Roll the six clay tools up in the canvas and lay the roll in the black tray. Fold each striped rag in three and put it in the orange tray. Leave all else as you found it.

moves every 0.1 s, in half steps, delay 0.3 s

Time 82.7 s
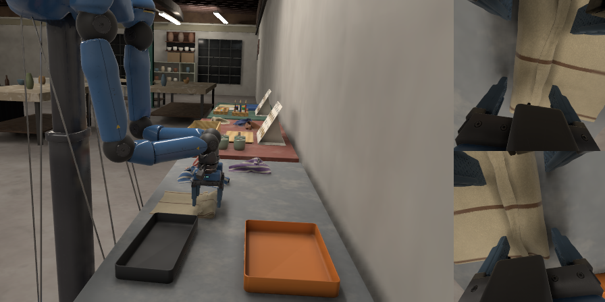C513 R487632588500600500600500494080e419568547 L489632617499600500400499506080e416569647

hold
hold
R498500501500500500494 L499500498500500500494
hold
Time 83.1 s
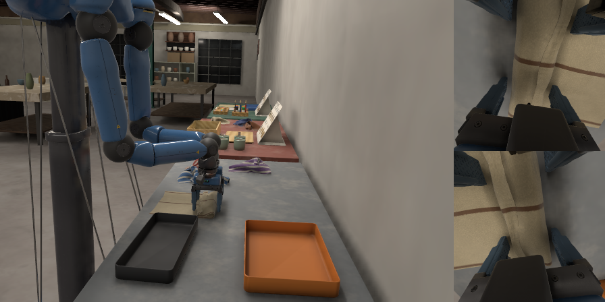C513 R487635588500600500600500494080e419568547 L489635617499600500400499506080e416569647

L500500500
hold
R500500500500500500495
L500498500500500500496
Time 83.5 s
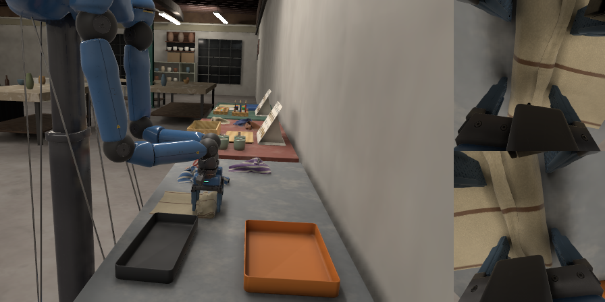C513 R487635589500600500600500494080e419568547 L489635617499600500400499506080e416569647

hold
R500498500
R500498500500500500494 L500500500499500498494
R500498500501500497500
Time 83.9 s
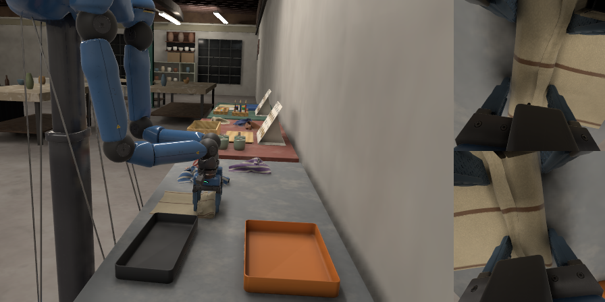C513 R487635589500600500600500494070e419568547 L489635617499600500400499506070e416569647

R499498498500500496494 L498498501500500496494
R497498499501500493500 L496498500500500491500
R497498499500500488494 L496498500500500488494
R496496500499500487500 L497496499499500487500
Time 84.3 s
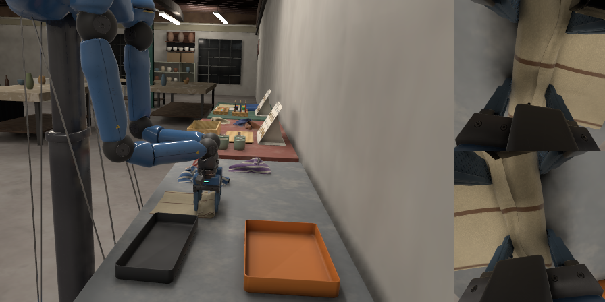C513 R487635589501600500600499494059e419569547 L489635617500600500400500506059e415569647

R494496501499500487494 L494496501499500487494
R496496500498500488500 L496496500499500487500
R496498500499500487494 L496498500499500487494
R496498500499500487500 L497498499499500487500
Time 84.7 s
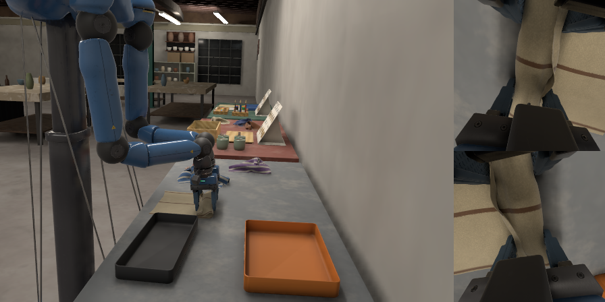C513 R487634589510599500599490494050e415569545 L488634617510600500401510506050e411569650

R496502500499500487500 L496502500499500487500
R497502499499500489494 L496502502499500489494
R497498499500500491500 L496498502498500492500
R498498501499500494497 L497498499499500494497
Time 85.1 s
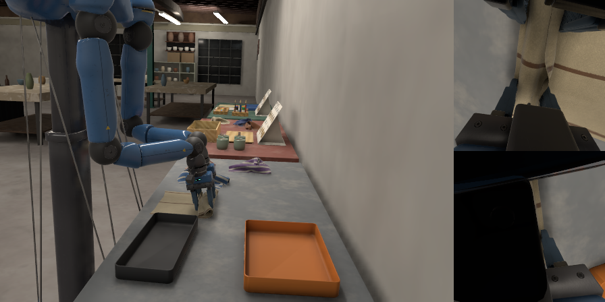C513 R486634589520598499598480494043e410569542 L487634617520598499402520506043e405569653

R498500501
L500498500
hold
hold
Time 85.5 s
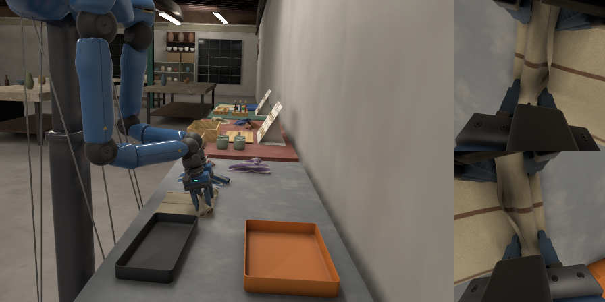C513 R485634589526596498596474495035e407569540 L486634617526597499404526506035e401568655

hold
R502496499500500496511 L502496499499500494511
R504490500500500491527 L506492499499500489527
R507492501500500496500 L511494499500500496500
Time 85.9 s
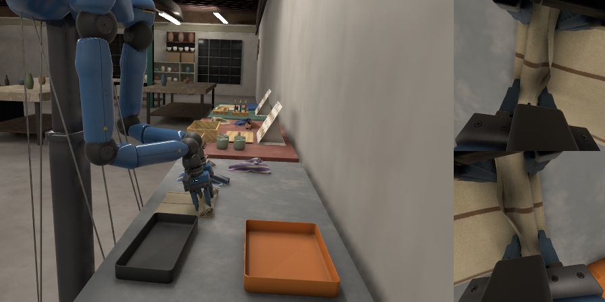C513 R485634589526597498596474495035e407569540 L486633617526597498404526506035e401568655

R513496499500500504540 L513496499501500506534
R517500498502500515537 L516500500502500515500
R515504498503500521525 L515506498500500521507
R512510500501500527500 L511510499501500527500
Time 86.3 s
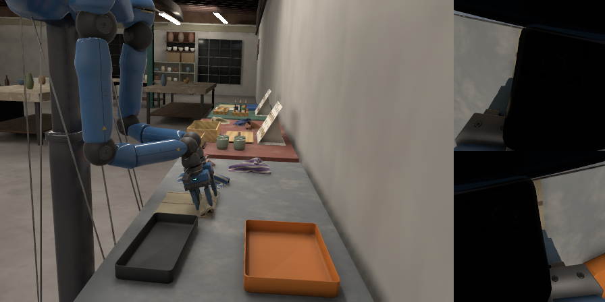C513 R486632589529596498596471495046e407569540 L488632617529596498405529506064e400568655

R505512502500500530500 L504512500503500530500
R500512500502500529500 L500512500503500530500
R497512499502500529491 L498512501502500529491
R496506500501500518500 L496506500
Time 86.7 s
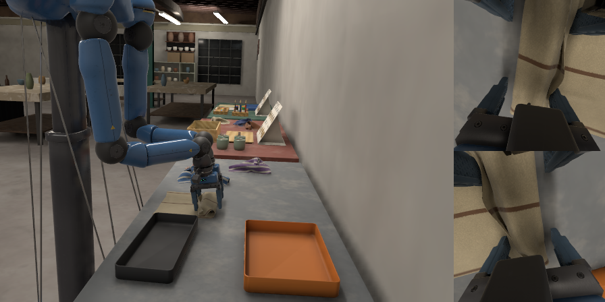C513 R489634589512599499599488494078e414569545 L491634616512599499401512506078e409569650

R494502501 L493502499500500504500
R489500501500500500491 L491500500
R488500500 L489500501500500500491
R491500500499500498491 L491500500
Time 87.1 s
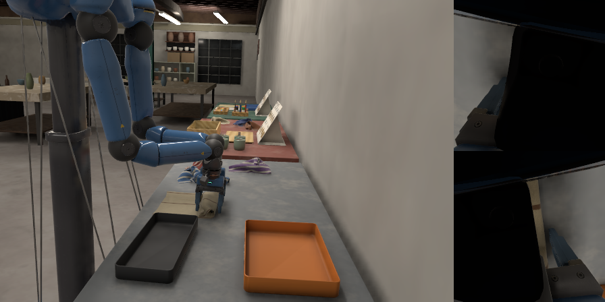C513 R489636589495600500600505494069e423568549 L491636616496600500400496506078e419569646

R494498501 L496498500499500498491
R496498500501500497491 L496498500501500497500
R496498500500500496500 L494500501501500497491
R493500499500500496491 L494498501500500496500
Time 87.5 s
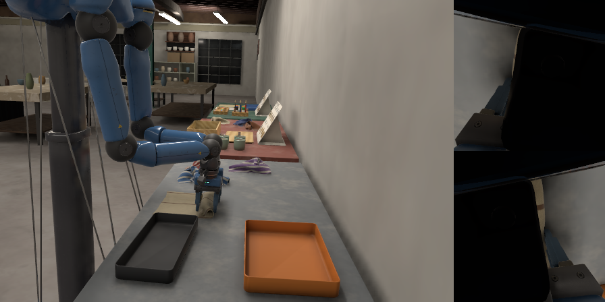C513 R487636589496600500600504494054e421568548 L489636616496600500400496506057e417569647

R491500500500500496500 L493500499500500496491
R491502500500500496491 L493502499500500496500
R494502501500500496500 L495502498500500496491
R496502500 L497502499
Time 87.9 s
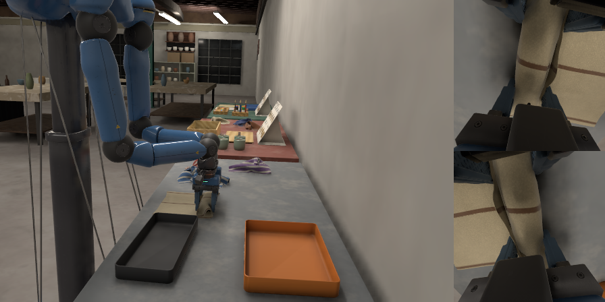C513 R486635589499600500600501494048e419568547 L487635617499600500400499506049e415569648

hold
R498504501
hold
R501504502500500500491 L500504500500498500491
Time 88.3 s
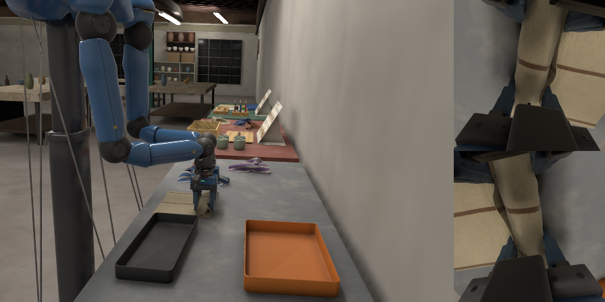C513 R485635589502600500600498494048e417569546 L487635617502600500400502507048e413569649

hold
hold
hold
hold
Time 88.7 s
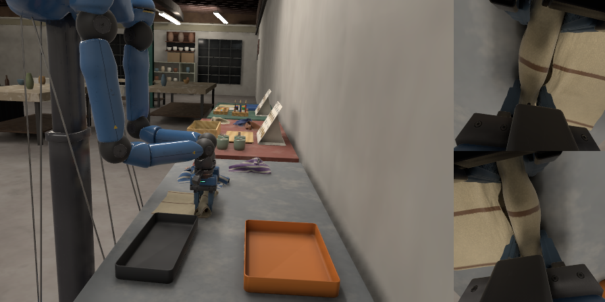C513 R485635589502600500600498494039e417569546 L487635617502600500400502506032e413570649

R500500500
L500500500500500500503
hold
R500500500500500500497 L500500500500500500497
hold
L500500500500500500497
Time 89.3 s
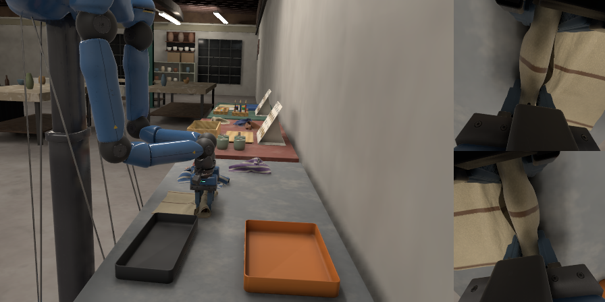C513 R485635589502600500600498494032e417569546 L487635617502600500400502506032e412569649

R500500500500500500497
R500502500500500500497 L500500500500500500497
R500502500500500500497
R500502500500500500497
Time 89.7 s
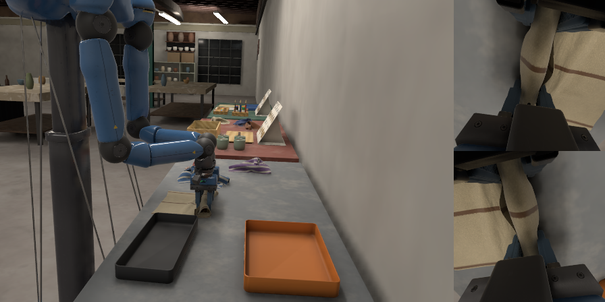C513 R485635589502600500600498494030e417569546 L486635617502600500400502506031e412569649

R500502500500500500497
L500502500
R500502500500500500497 L500502500500500500497
hold
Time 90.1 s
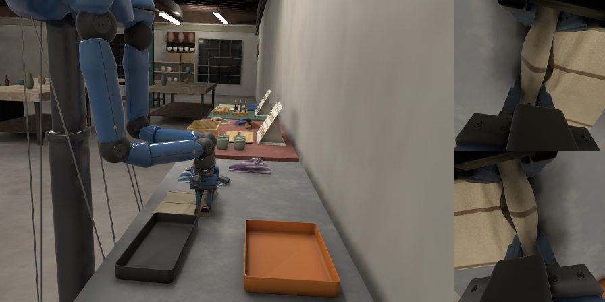C513 R485635589502600500600498494029e417569546 L486635617502600500400502506030e412569649

hold
R502500499498502496500 L503498501499500494500
R504498500499502489500 L504496500499500489500
R506496499499500482497 L509494500499500482497
R510494497499500478497 L513492499498500476497
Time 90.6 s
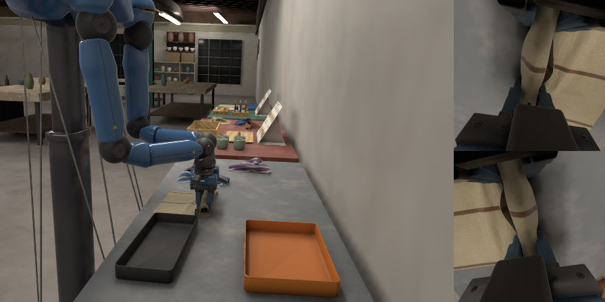C513 R485635589503600500600497494029e416569546 L487635617502600500400502506030e412569649

R515492498497500474497 L515492498499500473497
R518494499498500471500 L518492499498500471497
R520494498498500471497 L520494498498500471497
R520494498498500471497 L520496498498500471497
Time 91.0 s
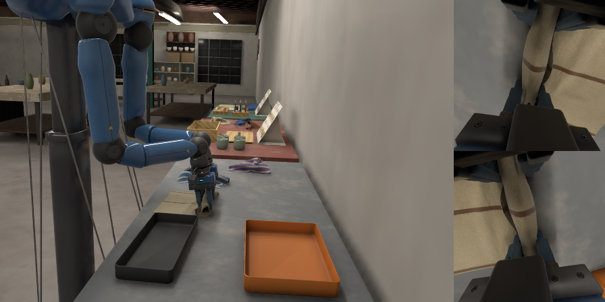C513 R487634589517599499598483494027e412569544 L489634617517599499402517506028e408569651

R518494499498500471500 L520494498498500471500
R518494499499500473497 L518492499498500471497
R518494499499500473500 L518492499498500471500
R517496498498500471500 L518494499499500473497
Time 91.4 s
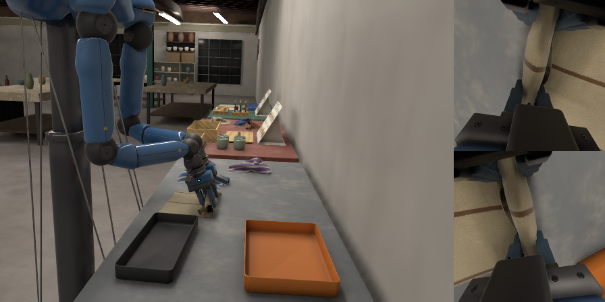C513 R491632588538592498592462494026e407569540 L493633616538593498408538505026e401568655

R520496498498500471500 L518496499499500473500
R520494498498500471500 L520494498498500471500
R517494498498500471500 L520494498498500471500
R517494498498500471500 L518494499498500471500
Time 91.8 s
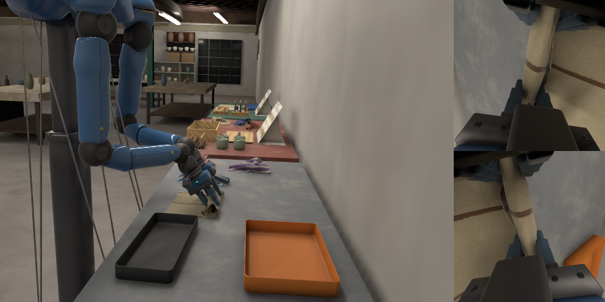C513 R495631588557582497582443495026e404569537 L497631616557582497418557505026e397567658

R518494499498500471500 L516494500498500471500
R518496499499500473500 L516494500498500471500
R517494498499500473497 L518494499498500471500
R517494498498500471500 L518494499499500473500
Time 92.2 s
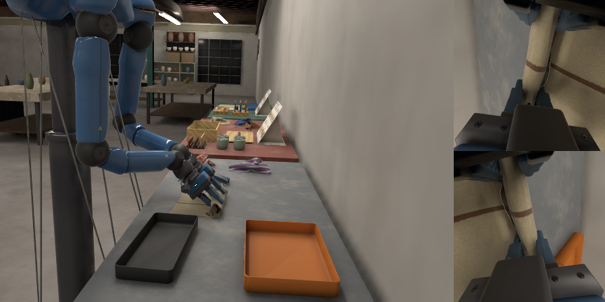C513 R500630588573568496568427496026e403569535 L501630616573568496432573504026e395567661

R515494498497500474500 L515494498499500473500
R515494498498500476500 L515494498498500476500
R513494499499500478497 L513494499499500478497
R510494501499500482500 L509494500499500482500
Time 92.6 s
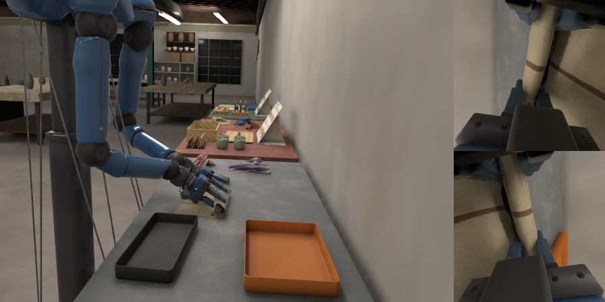C513 R503629588586551495551414497026e403569535 L505629616586551495449586503026e395566662

R507496501498500488497 L506496499499500487500
R505498502499500489500 L506496499500500491500
R503498501499498494497 L504498498500500496500
hold
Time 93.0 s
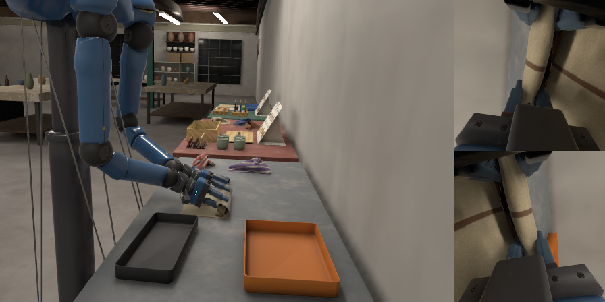C513 R506628587592539494538408497025e405569537 L507628616592539495461592502025e397567661

R500500500500500500500 L499498498499500498497
R498500501500500500497 L500498500
hold
hold
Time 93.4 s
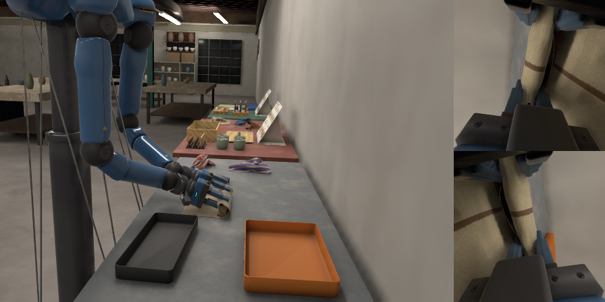C513 R507628587594534495534406498025e405569538 L508628615594534495466594502025e398567660

R500500500500500500497
L500498500500500500497
hold
hold
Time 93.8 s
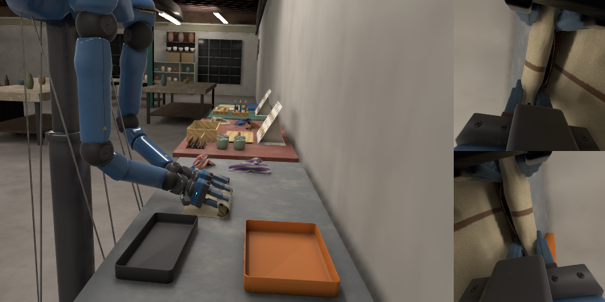C513 R506628588594534495534406498024e405569538 L508628616594534495466594502025e398567660

hold
R500500500498500505493 L499500498501500506493
R497500499500500512500 L497500499501500511500
R496500500501500518493 L496498500500500516493
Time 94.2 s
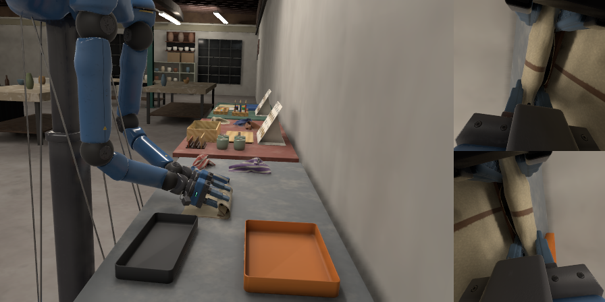C513 R506628588594534495534406497024e405569538 L508628616594534495466594502025e398567660

R493500499501500522504 L494498501501500522504
R491502500500500525500 L491500500501500527500
R491502500501500527500 L491502500501500527500
R493504499501500527500 L494504501501500527500
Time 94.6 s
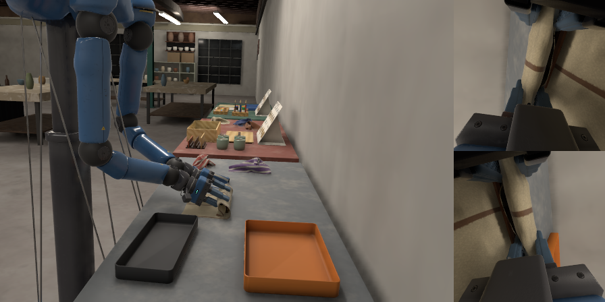C513 R506628588590544495543410497024e404569537 L508628616590544495457590502024e397567661

R496506500501500527500 L496506500501500527500
R497510499499500528500 L497508499501500527500
R496510500499500528500 L497510499501500527500
R496510500501500527500 L496510500501500527500
